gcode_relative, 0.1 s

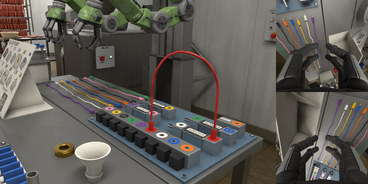R 533 -159 263, 25 5 -97, -92 -29 -25, 18, tips 18 -17 147, 18 17 147, -18 18 147, -18 -17 147. L 523 138 260, 23 -19 -95, 95 -18 26, 18, tips 18 17 146, 18 -17 147, -18 -17 147, -18 18 147. Base. Camera 954 1011 355, -60 -75 -29, -78 63 0

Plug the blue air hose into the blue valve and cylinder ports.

T1 G91 G1 X-10.0 Y-12.2 Z-11.3 A-5.4 B0.5 C-2.0 S18.3
T2 G91 G1 X-9.1 Y4.7 Z-10.9 A3.3 B0.7 C1.3 S17.7
